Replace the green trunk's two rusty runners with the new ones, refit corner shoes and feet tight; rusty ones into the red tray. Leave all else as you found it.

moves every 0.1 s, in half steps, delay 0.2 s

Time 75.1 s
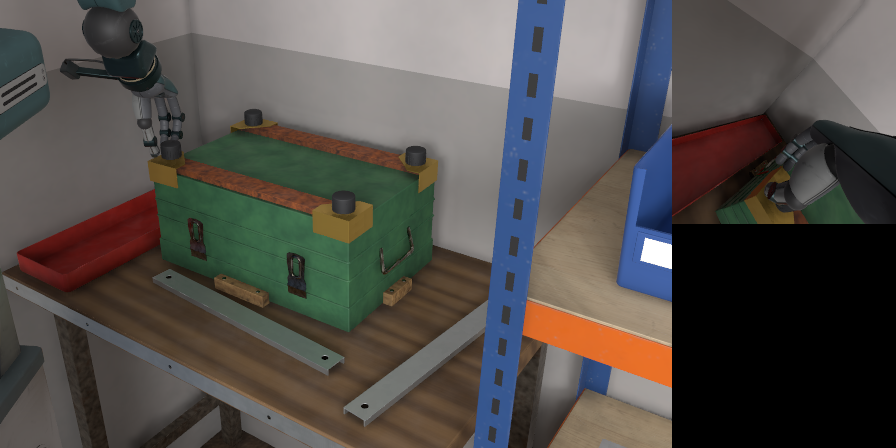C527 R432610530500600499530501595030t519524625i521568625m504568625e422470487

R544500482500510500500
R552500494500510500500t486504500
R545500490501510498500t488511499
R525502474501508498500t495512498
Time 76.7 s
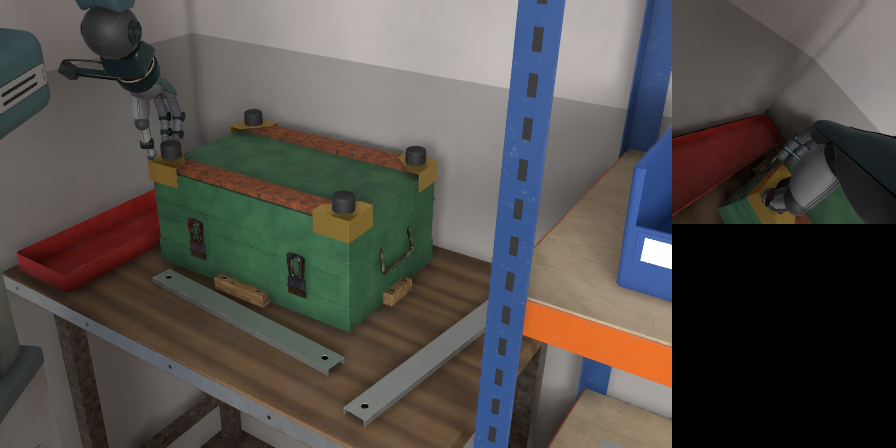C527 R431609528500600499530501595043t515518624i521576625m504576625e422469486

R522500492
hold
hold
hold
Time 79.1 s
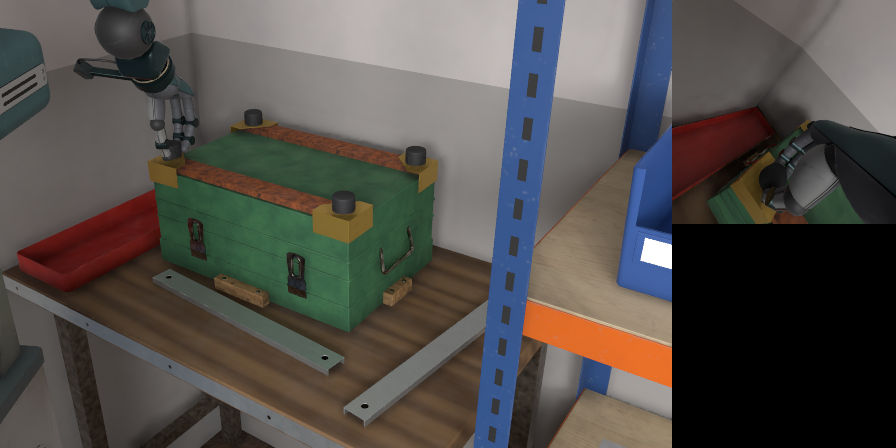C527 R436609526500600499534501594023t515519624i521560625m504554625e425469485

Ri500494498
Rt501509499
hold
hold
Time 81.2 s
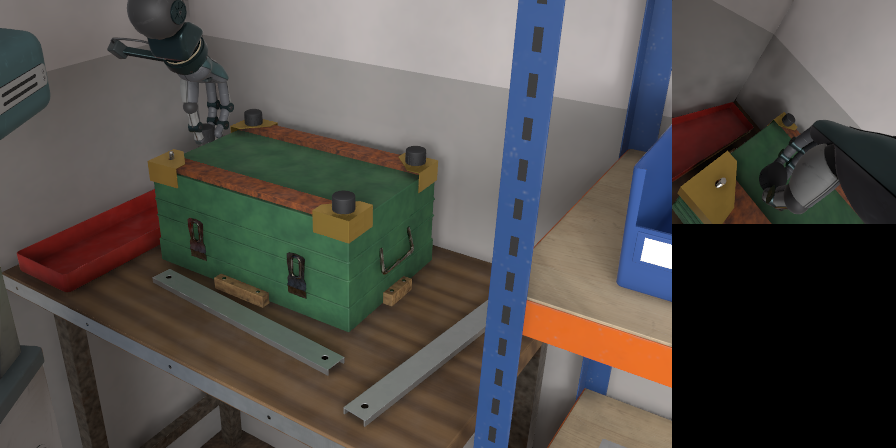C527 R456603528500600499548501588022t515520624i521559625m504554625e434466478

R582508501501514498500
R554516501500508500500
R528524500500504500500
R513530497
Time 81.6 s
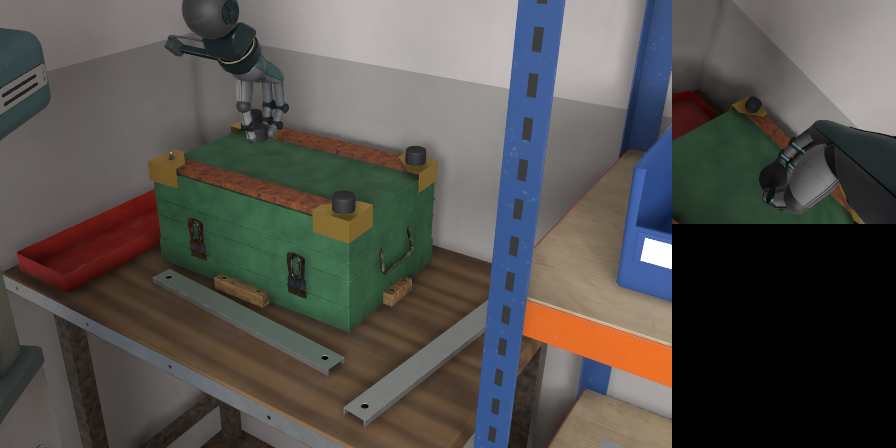C527 R474604529500600500558500581022t515520624i521559625m504554625e442470477

R505530497
R501528498
R500526500
R500516500
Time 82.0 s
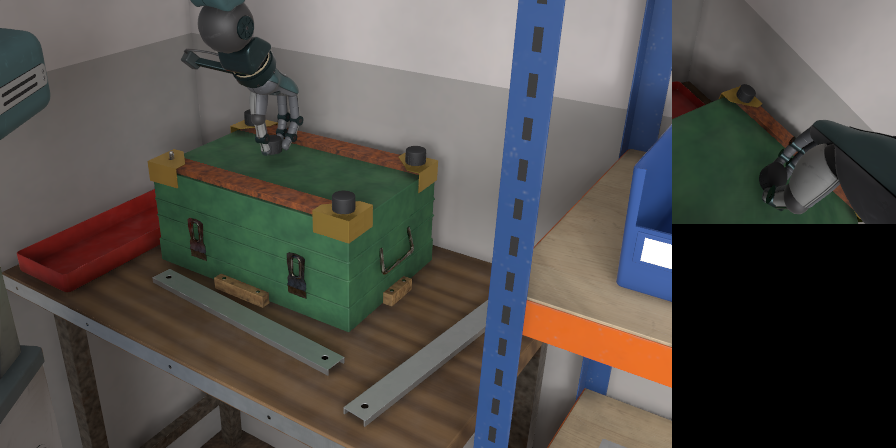C527 R477610529500600499559501581022t515520624i521559625m504554625e445476479

R500506500t501507499i499496499m500498499
Rt500502500i500499500m500499500
Rt500499500i500501500m500501500
Rt500497500i500503500m500503500
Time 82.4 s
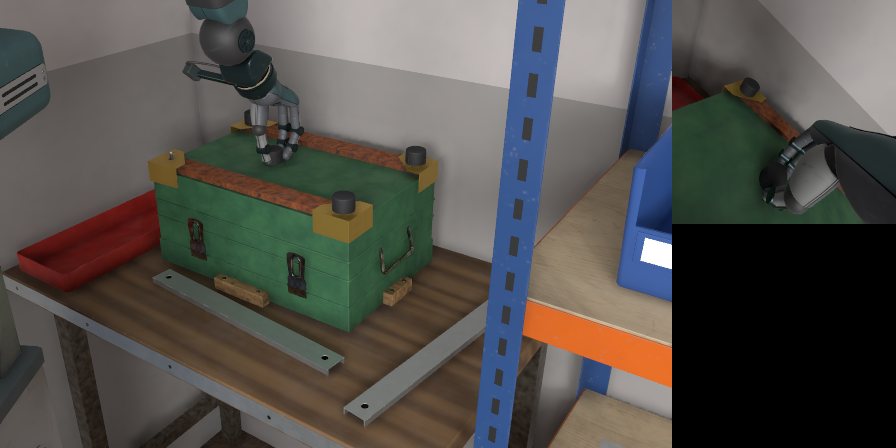C527 R477613529500600499559501581022t515520624i521560625m504554625e445478480

Rt500495500i500505500m500505500
Rt500489500i500516500m500522500
R500500500500500500500t500495500i500514500m500519500
Rt500501500i500509500
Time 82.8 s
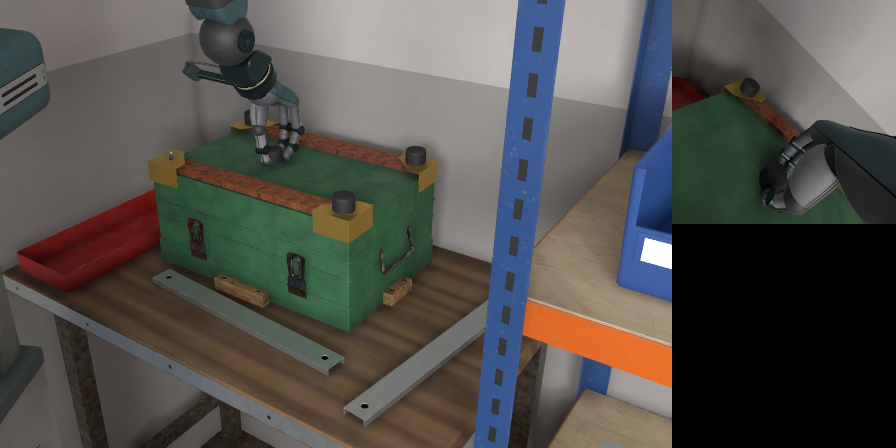C527 R477613529500600499559501581031t515515625i521564626m504558626e445477480

Rt500506500m501505500
Rt500506500
hold
hold
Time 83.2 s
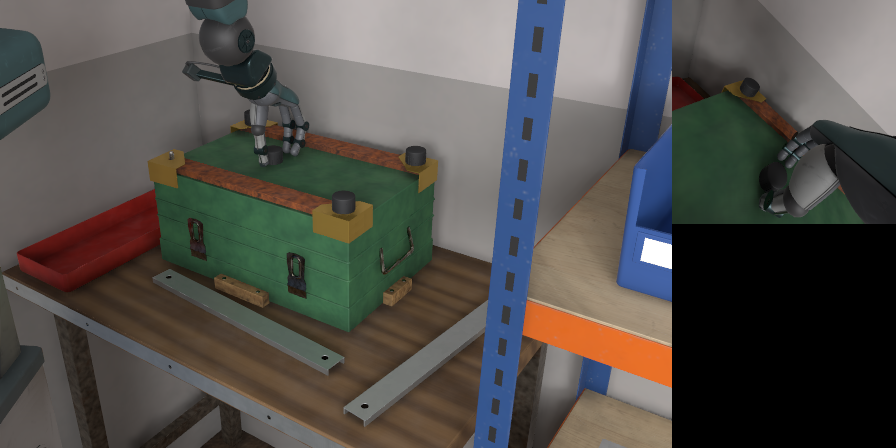C527 R477613529500600499559501581046t515515625i521576626m504576626e445478480

R500478500
R500456500
R501444496
R505448488502504501500
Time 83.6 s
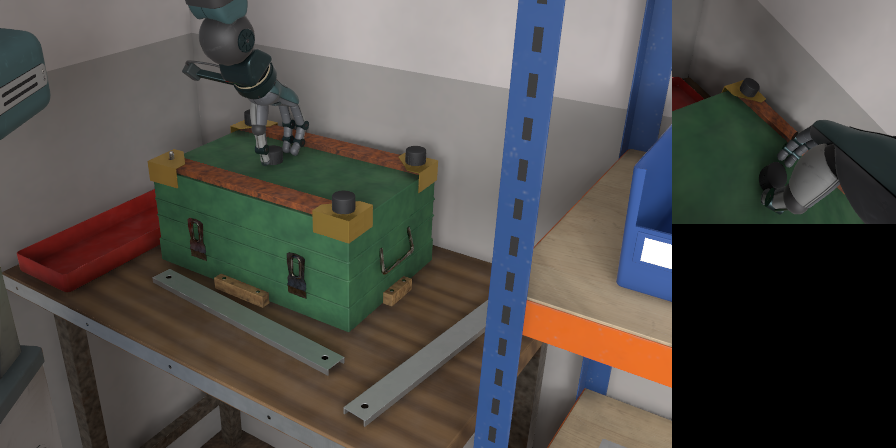C527 R477610529500600500559500581044t515517625i521576626m504577626e444474478

R517460467505514504500
R529474444508524506500
R539486426509532508500
R543494418509536508500
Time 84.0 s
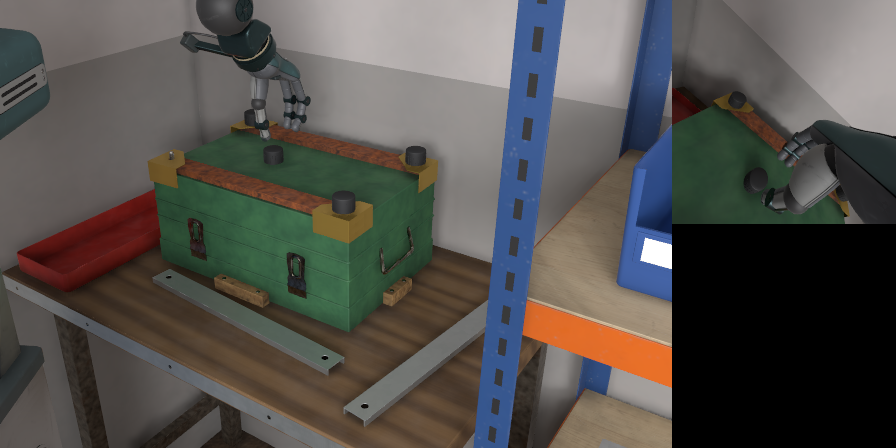C527 R479601524499600502564500576044t515517625i521576626m504577626e444466472

R544500417509538508500
R544500417509538508500
R542500415510536506500
R541500417512536505500
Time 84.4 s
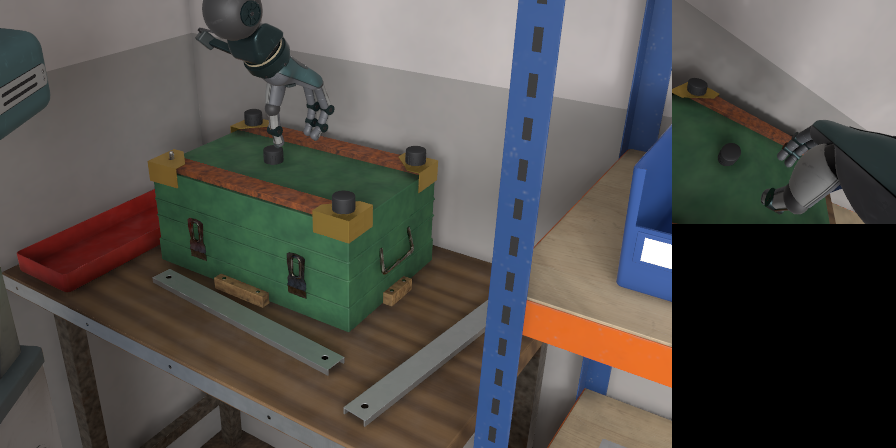C527 R487599509494599510582499557044t515517625i521576626m504577626e450464464

R541502417512536505500
R541502417510538506500
R541500417510538506500
R540500421510534503500
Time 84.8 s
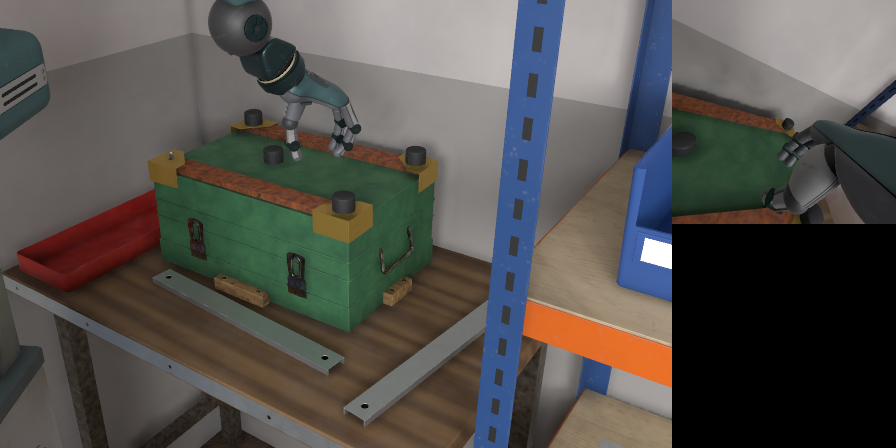C527 R496599492494598520594499533044t515517625i521576626m504577626e456464456

R530512439509526502500
R519522459504518501500
R511516478
R505506491500504500500
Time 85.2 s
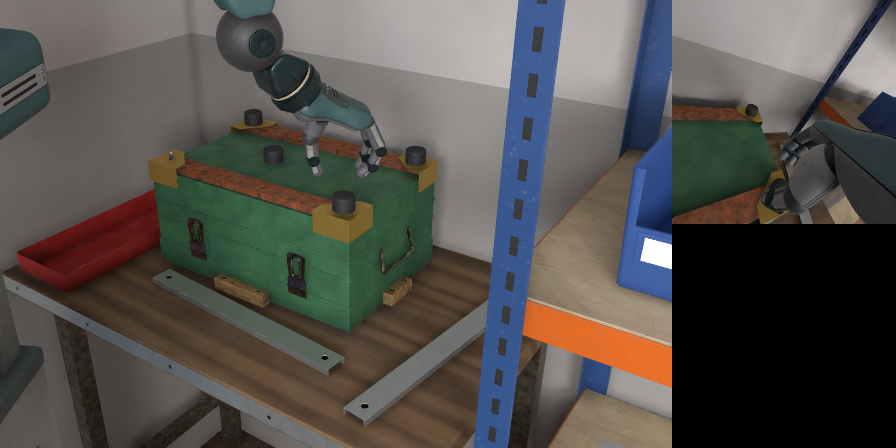C527 R502601479497596528599500512044t515517625i521576626m504577626e461466450

hold
hold
hold
hold
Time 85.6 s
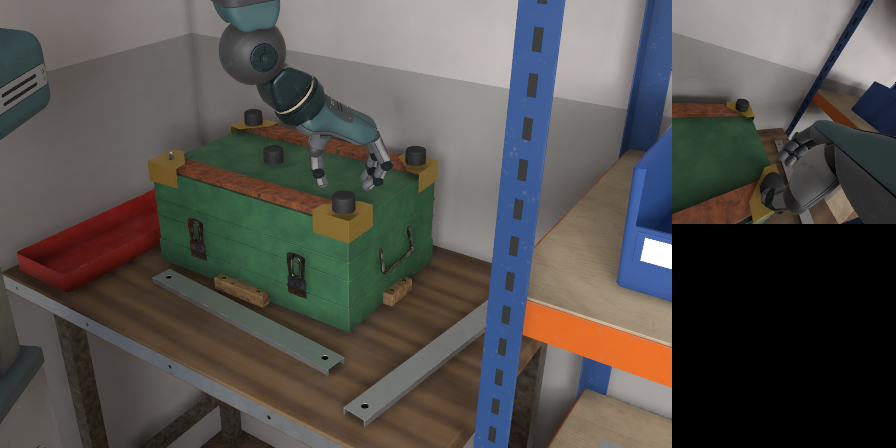C527 R503602477497596529600500509044t515517625i521576626m504577626e462466449

hold
R500516497
R498532496
R500536497
R498528499
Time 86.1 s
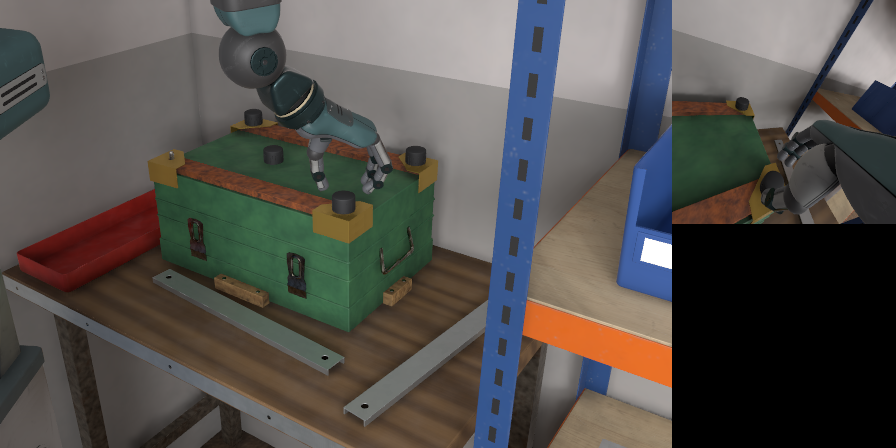C527 R503605477497596529600500509044t515517625i521576626m504577626e464469450

R498516499
hold
hold
Rt500505500i500494500m500494500
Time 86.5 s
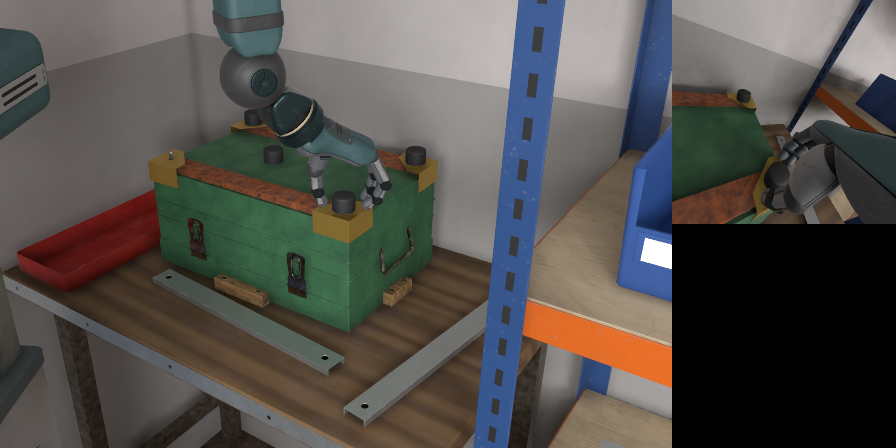C527 R503609477497596528600500509044t515517625i521576626m504577626e466473451

hold
Rt500505500i500494500m500494500
Rt500505500i500494500m500494500
Rt500505500i500494500m500494500
Rt500502500i500494500m500494500
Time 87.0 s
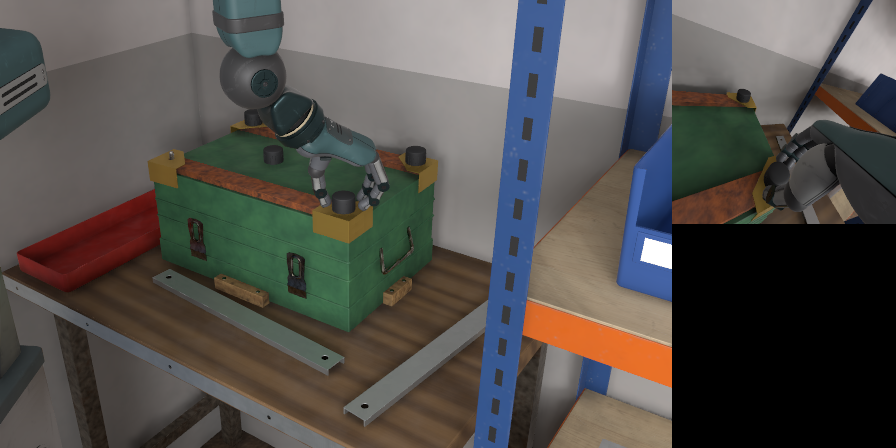C527 R503609477497596528600500509033t515522625i521570626m504570626e466473451

Rt500500499i500498500m500494500
Rm500494499
Rt501515497i500490497m500496498
Rt502527492i499483494m500494496
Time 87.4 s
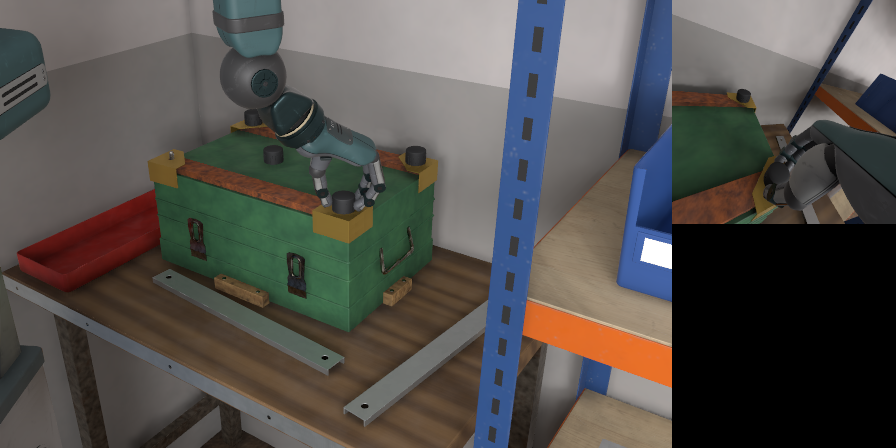C527 R503609477497596528600500509027t515522624i521566626m504563626e466472451

R499500502498498499500t502527492i499483494m500493496
R500498503494490495500
R500498503488482493500t502527492i499482494m500491497
R500498503484476491500t502529490i499481493
R500498503482474490500t501532488i499479492m501490496
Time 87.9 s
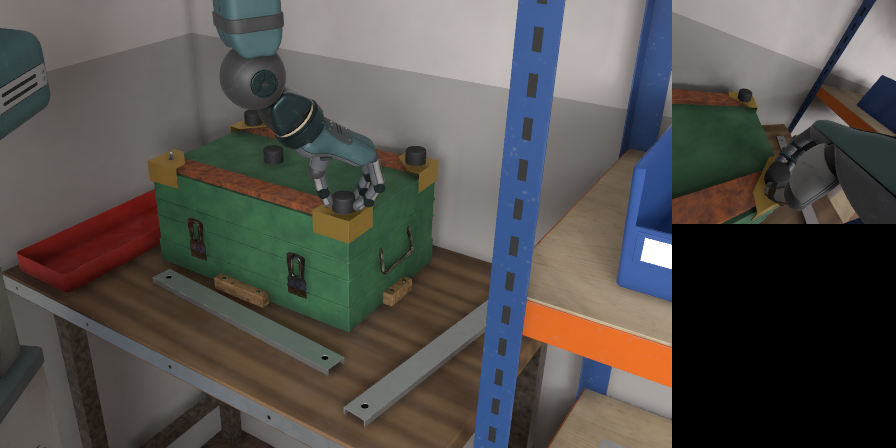C527 R503610477498597526599499514023t516526624i521564625m504563625e466473451

R500498503482474490500t500534487i499477491
R499498504482474490500
R499498504482472490500t496533487
R499498507481472489500
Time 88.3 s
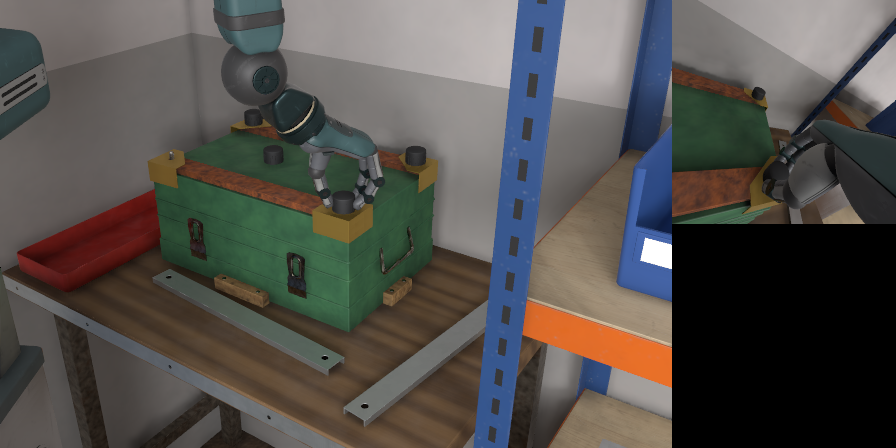C527 R503610476501599513595495531022t521526624i522564626m504562625e465472451

R498498509483472489500
R496500507483472489500t493533487
R496500507482472487500
R496500507481472489500
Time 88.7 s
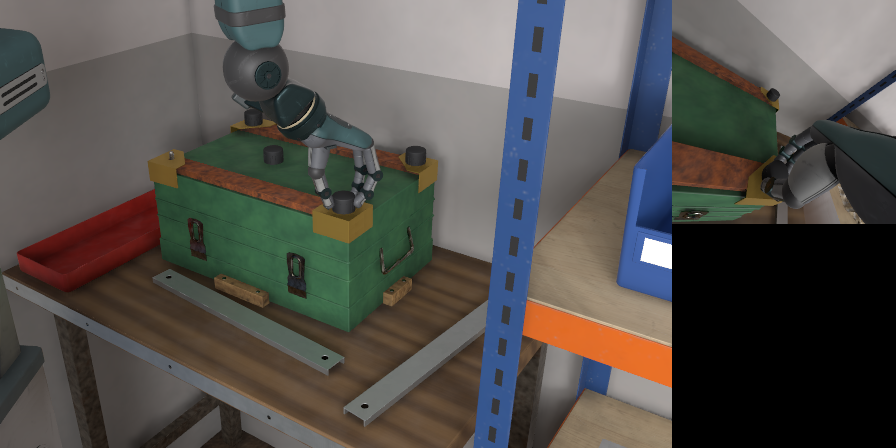C527 R503609476506600501587494549021t522527624i522565626m504561625e464471452

R496500507481472489500t492532487
R496500507481472489500
R495502506482472487500
R496502505483472489500
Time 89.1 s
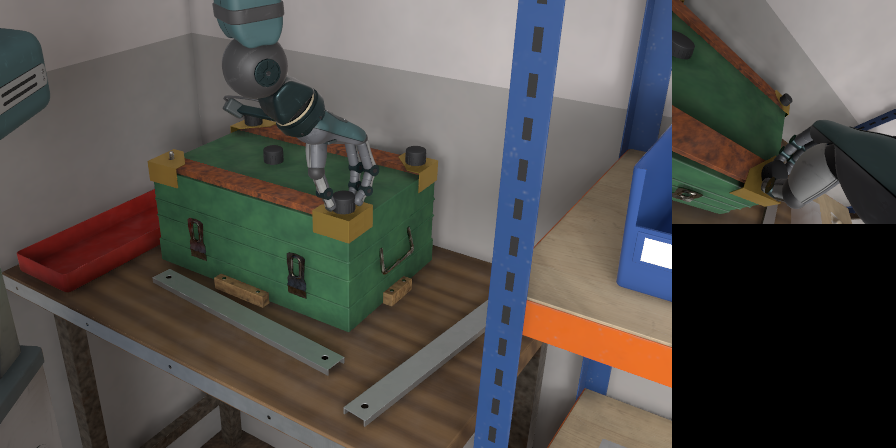C527 R503609477514598490576496565021t520527624i522564626m504562626e464471454

R497502503482474490500
R500500500485478493500i497480492m500488494
R501500498491488495500
hold
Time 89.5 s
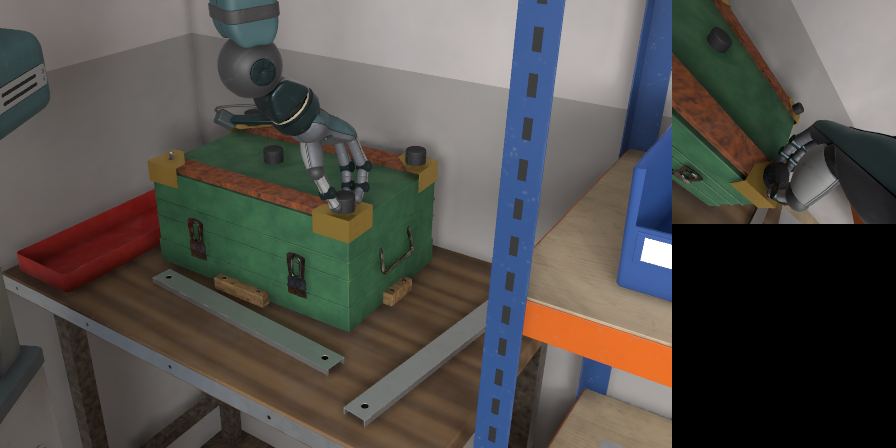C527 R502610478524595482562499579022t511526624i523562625m504563626e463472455

Rt504534487i498481493
hold
Rt503526492i498486495m501492496
Rt501509498i499495499m500497499
R504498493499502502500t500499500i500501500m500501500
R511498481503512505500t500497500i501503500m500503500
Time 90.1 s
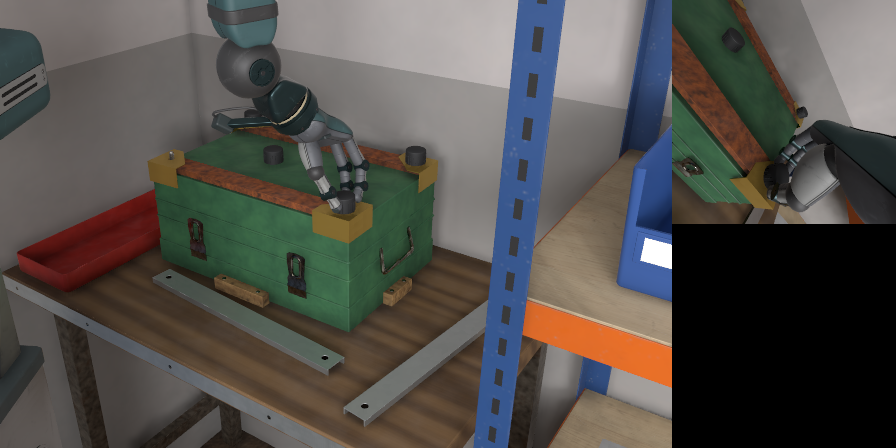C527 R502610478526595481559500581023t511524624i522562624m504563626e463472456

R520498467508524512500t500496500i500505500m500505500
R525498458511534515500t502493500i499510500m500511499
R522498458514534514500t502502500i498502500m500503500
R499498473512528510500t502504500i499498500
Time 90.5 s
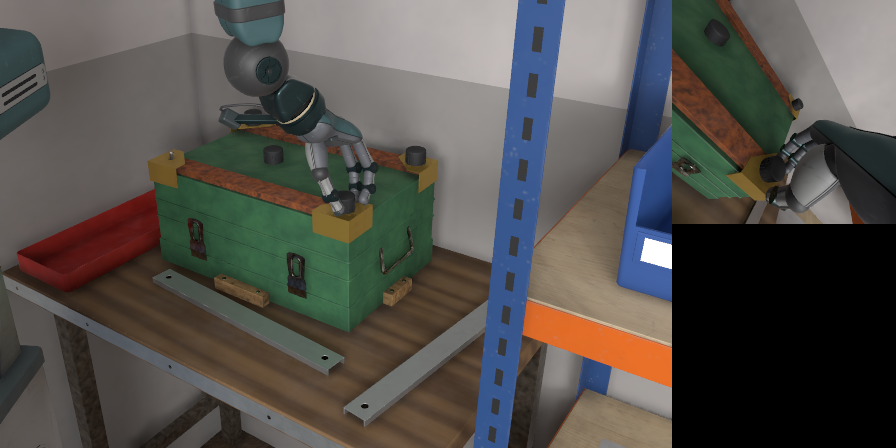C527 R505610473517597483570500571035t511520624i522570625m503569626e464471452

R478498492511520509500t502505500m501497500
R476500522511512509500t502503500
R484500547511508509500
R472500555511504509500i501496500
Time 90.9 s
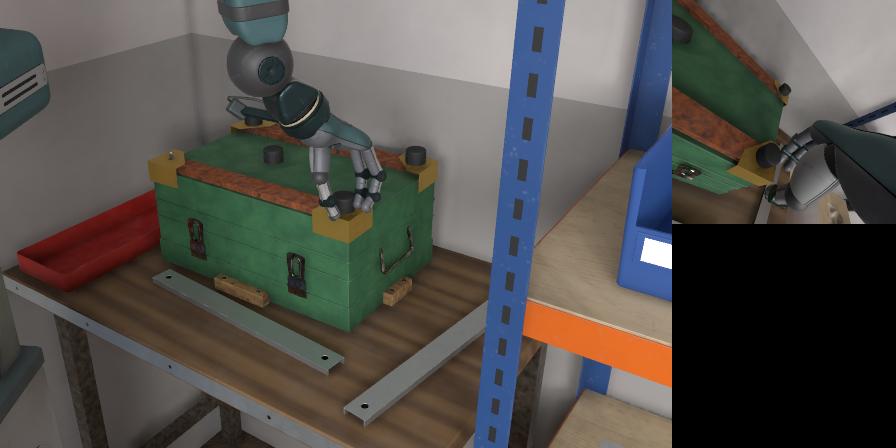C527 R503609472508599490581500559031t514524624i520571626m504569626e464470450

R459500549510502506500
R475500542510506506500
R504500532509510508500m500495499
R532500511506512505500i500501500m500497499
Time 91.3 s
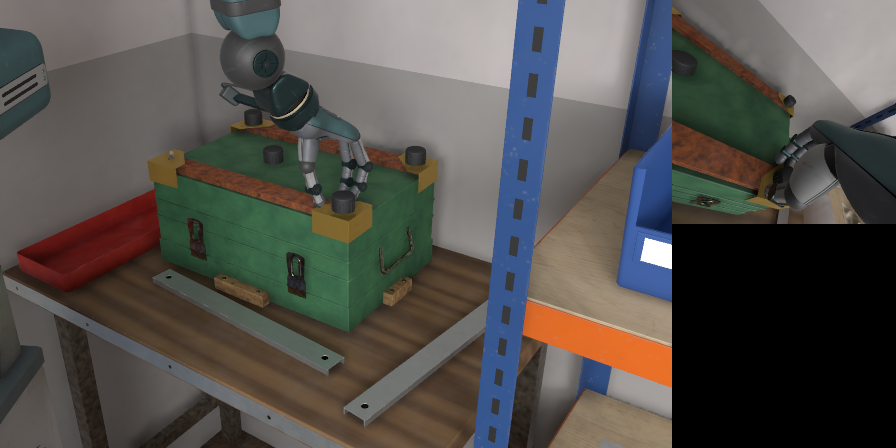C527 R498609482502600497583500556029t515525624i521567626m504571626e461470456

R542500491502512501500m500499500
R529500469501510498500
R512498458501510498500
R519498459500510500500t494503500
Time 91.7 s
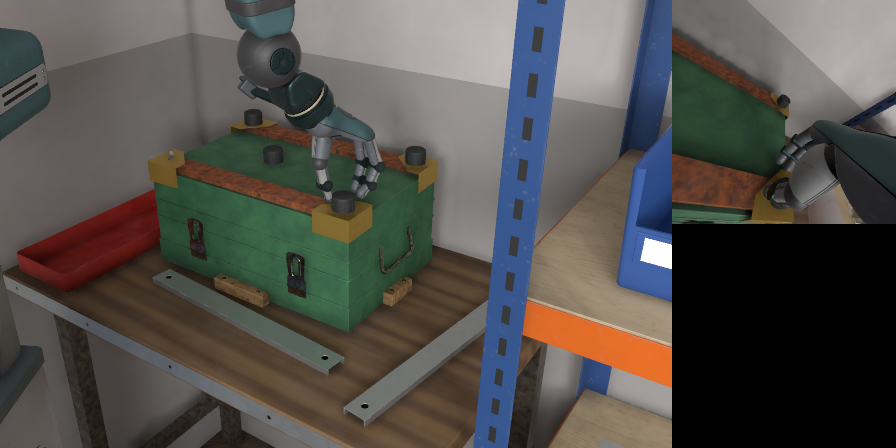C527 R504609481500600500587500549030t521523625i521568626m504568625e463471454

R534498466500510500500t492505499
R526498467498508499500t493508499
R500500463498506499500t496509499
R475500471t500503500
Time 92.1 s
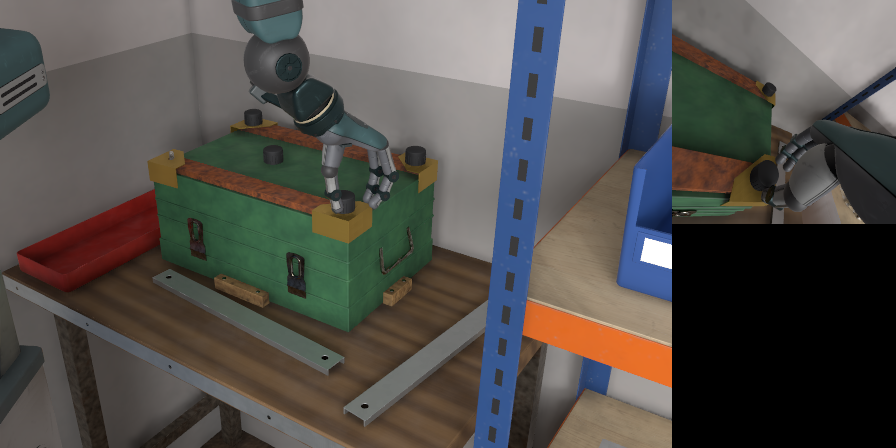C527 R508609473500600500590500543030t513524625i521568626m504568626e465471449

R464498493500498500500t502499500
R472500527500492500500t503498500
R483502551500488500500
R474502556500484500500
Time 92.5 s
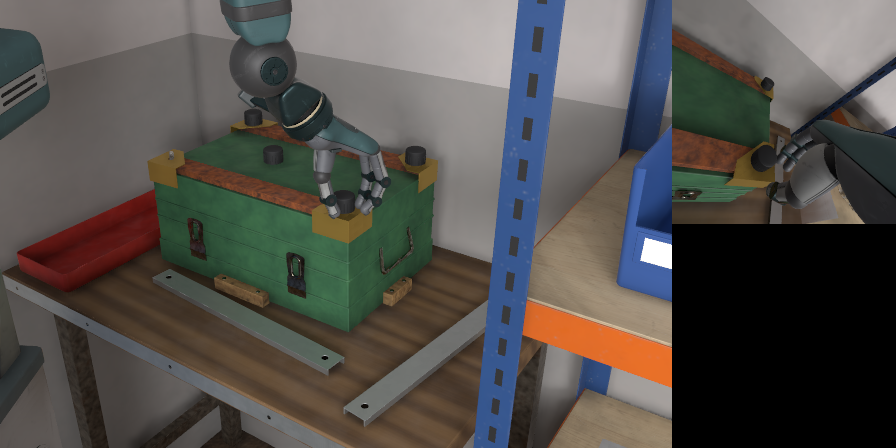C527 R503609472500600500590500544028t514526624i521570626m504568626e465470449

R459500552500484500500i500496499
R474500543500488500500i500497499
R503500534i500499500m500495498
R531500513500502500500
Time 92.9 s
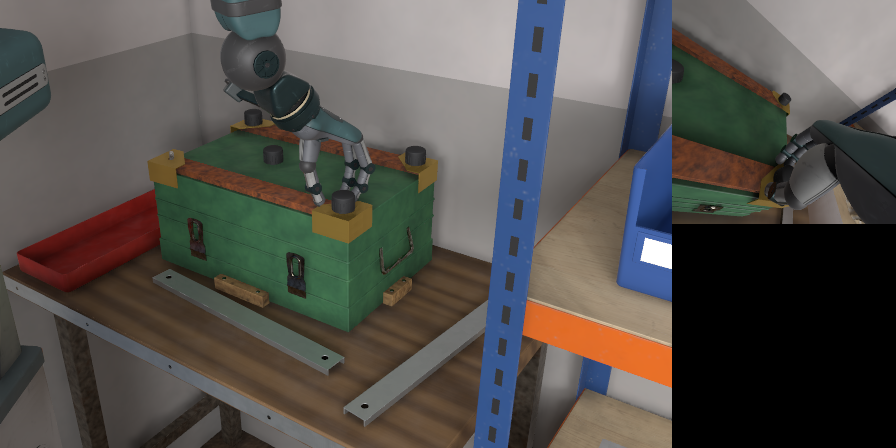C527 R498609482501600500585500552029t515526624i521568625m504571626e462470455

R542500491500508500500
R529498469500510500500
R512498458500510500500m500501500
R519498459500510500500t493502500
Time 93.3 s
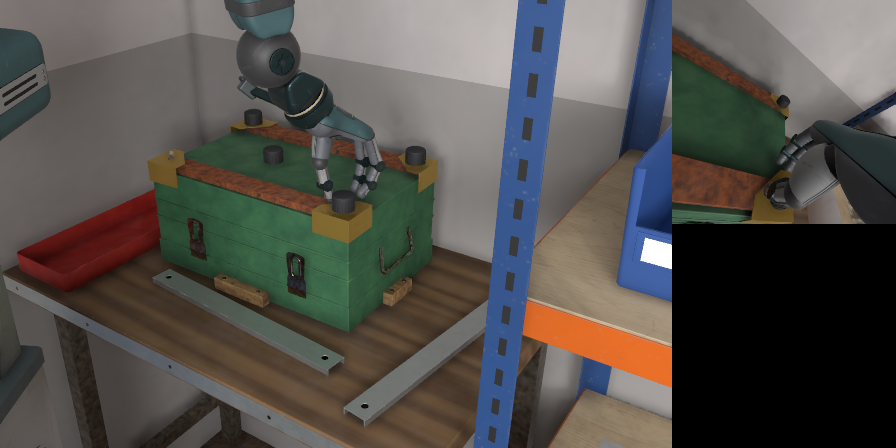C527 R504609481500600500587500549029t521524625i521568626m504568625e463471454

R534498466500510500500t491505499
R524498465501508498500t492507499
R500498463498508499500t496509498
R476498472500502500500t500503499
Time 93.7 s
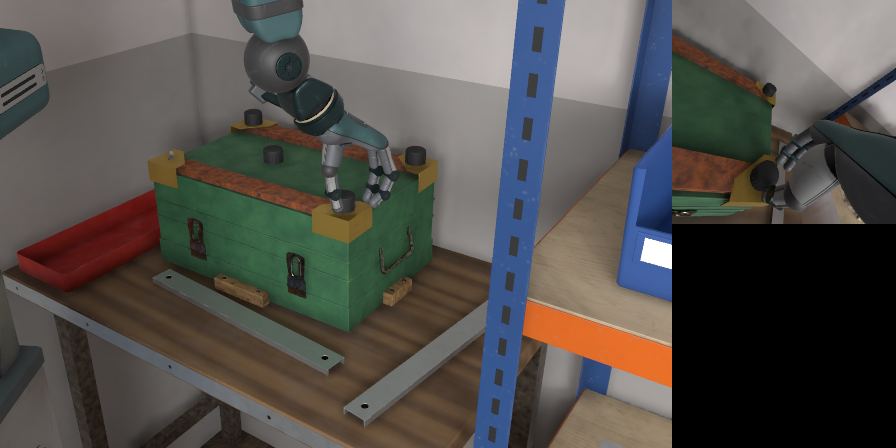C527 R508609473500600500590500543030t513524625i521568626m504569625e465471449

R467500493500498500500t503500500
R472502524500492500500t503498501
R482500550500486500500
R474500556500484500500
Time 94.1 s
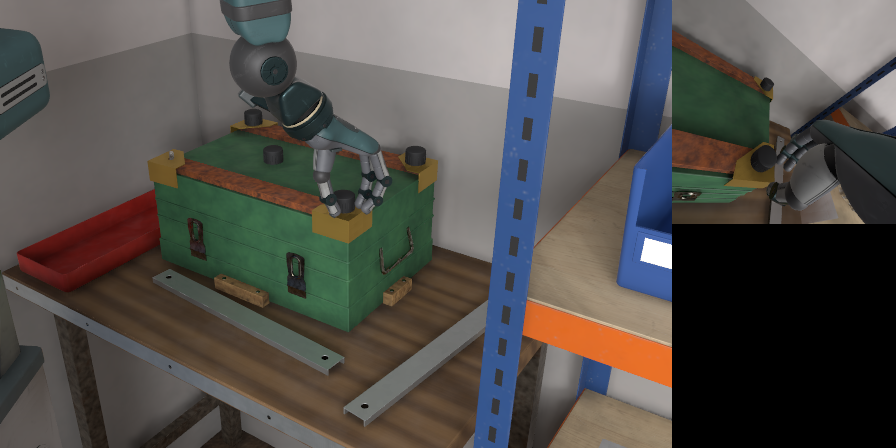C527 R503609472500600500590500544028t514526624i521569626m504569625e465470449

R459500552500484500500
R474500543500488500500
R502502535m501494500
R531500513500502503500m501496500
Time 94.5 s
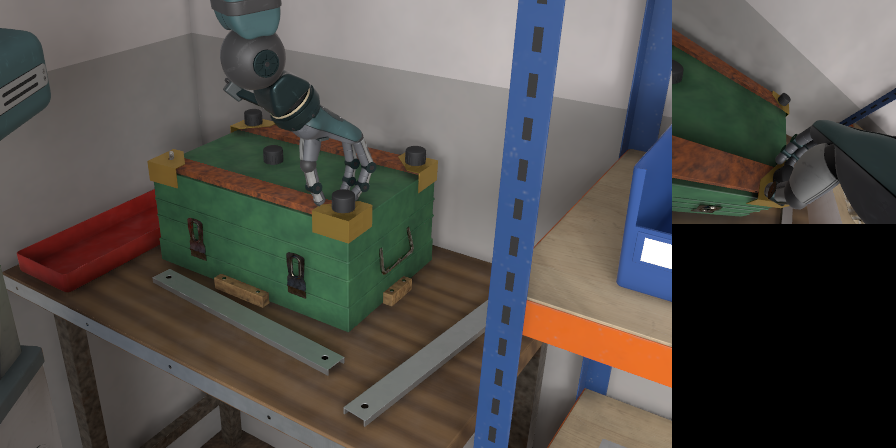C527 R498609482501600500585500552029t515525625i521568626m504571625e462470455

R543500489500508500500m500499500
R529498469500510500500
R512498458500510500500
R519500459500510500500t493502499
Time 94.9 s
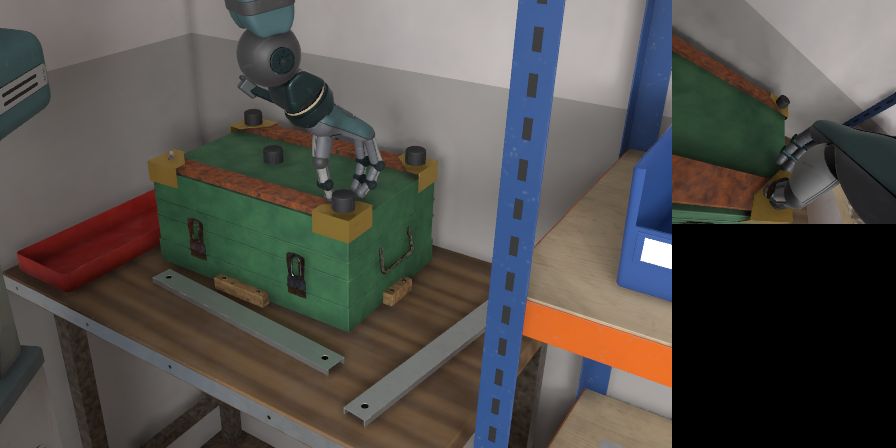C527 R504609481500600500587500549030t521523625i521568626m504568625e463470454

R534500466501510498500t491505499
R524498465501508498500t493508498
R500498463500506500500t496509498
R475498471t500503500
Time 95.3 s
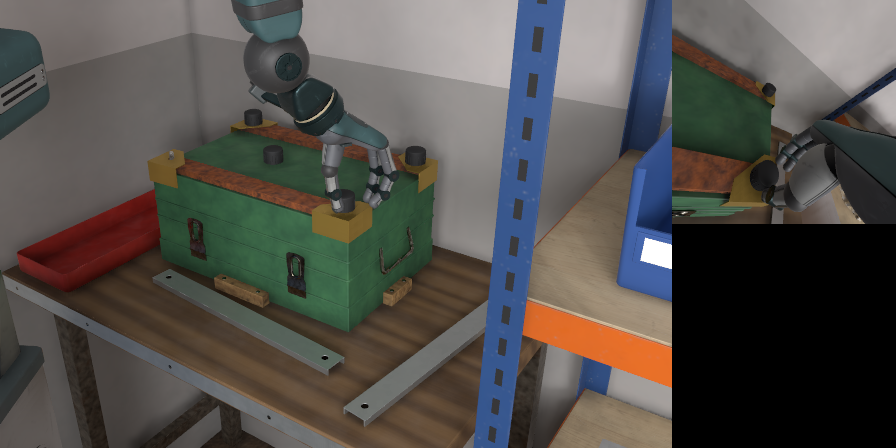C527 R508609473500600500590500543029t513524625i521568626m504568625e465470449

R464498493500498500500t502499501
R474500525500492500500t503498501
R483502551500486500500
R474502556500484500500
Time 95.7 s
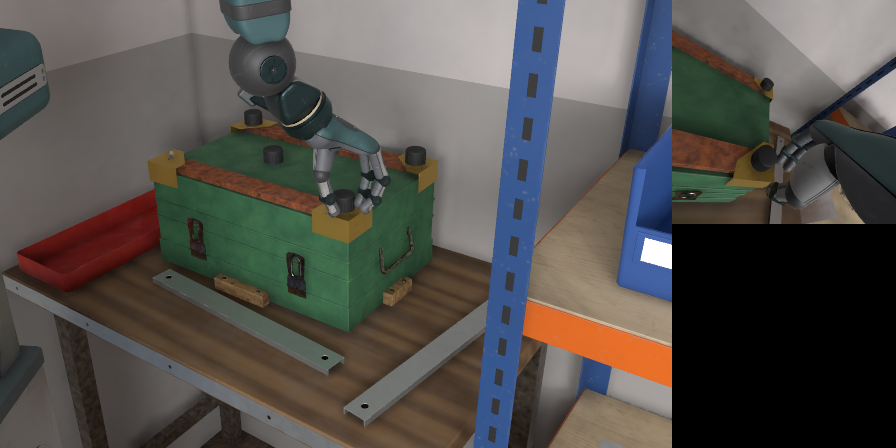C527 R503609472500600500590500544028t514526625i521569626m504568625e465469449

R459500552500484500500
R474500543500488500500
R502500535m501495499
R531500513499502502500m501496499
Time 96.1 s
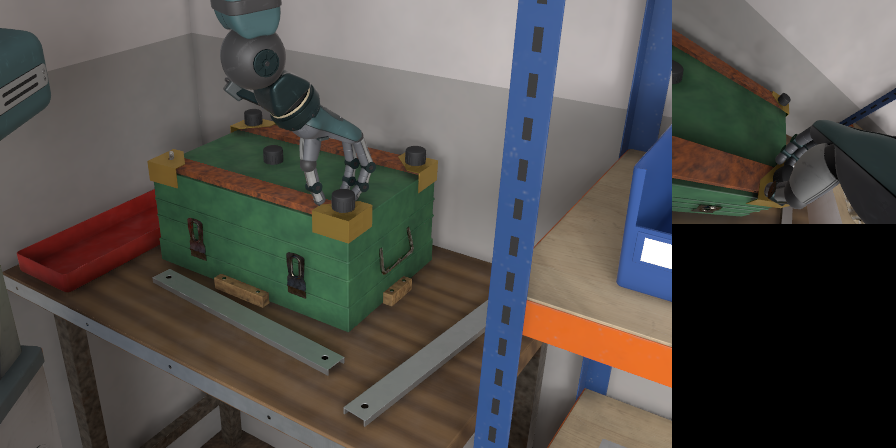C527 R498609482501600500585500552029t515525625i521568626m504571626e461470455

R543500489500508500500m500499500
R529500469500510500500
R512498458500510500500m500501500
R519498459500510500500t493502499
